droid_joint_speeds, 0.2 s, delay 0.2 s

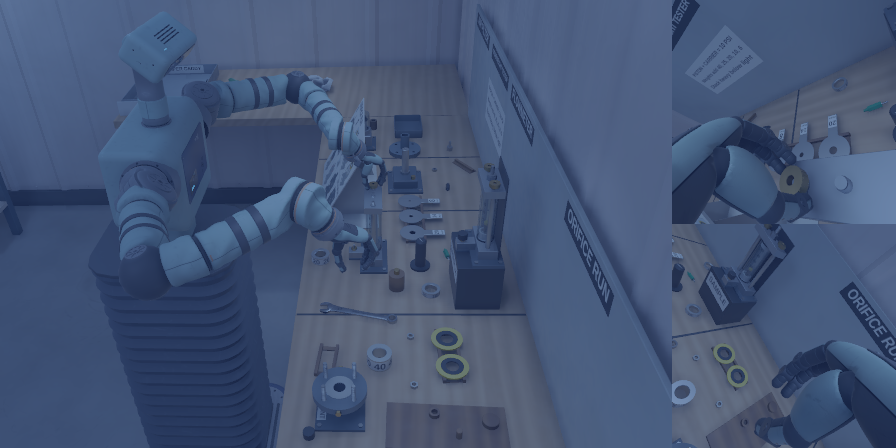R joints 51 90 -34 108 113 -76 35, 471 -351 381, -1 1 -100, 94 34 0, 31, tips 13 18 104, 20 61 105, 5 61 106. L joints 71 55 -72 108 85 -114 144, 507 216 229, 0 -1 -100, -78 -63 0, 29, tips 13 -18 104, 20 -60 105, 5 -61 105. Torso joints 359. Base. Camera 518 -1331 1148, -7 82 -56, 100 5 -4

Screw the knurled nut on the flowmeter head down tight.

[0.00, -0.01, 0.00, -0.02, 0.00, 0.00, -0.01, 0.62, 0.000, 0.000, 0.000, 0.000, 0.000, 0.000, 0.000, 0.000, 0.000, 0.00, -0.02, 0.00, -0.02, 0.00, 0.00, 0.00, 0.66, 0.004, -0.011, 0.000, 0.000, 0.010, 0.000, 0.000, 0.010, 0.000, 0.000, 0.000, 0.000, 0.00]
